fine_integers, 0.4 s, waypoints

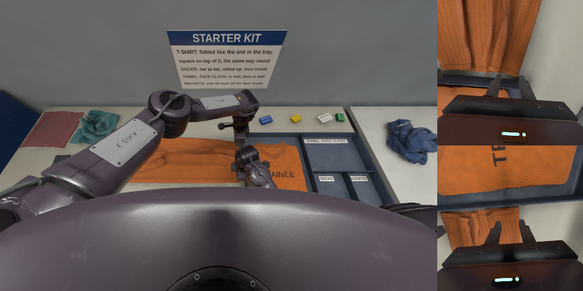R 312 -98 81, 0 0 -100, -100 -1 0, 39. L 491 -98 83, 0 0 -100, 100 1 0, 38. Base. Head 0 63. Camera 118 -2 761, 45 0 -89, 0 -100 0
31249,-9823,8130,-22299,22105,69,3903,49094,-9818,8261,22146,22261,43,3827,0,0,0,-11,10998

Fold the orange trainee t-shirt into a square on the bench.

31480,-9934,2058,-22305,22107,58,3903,48832,-9733,2197,22140,22271,42,3827,-2,2,0,7,10994
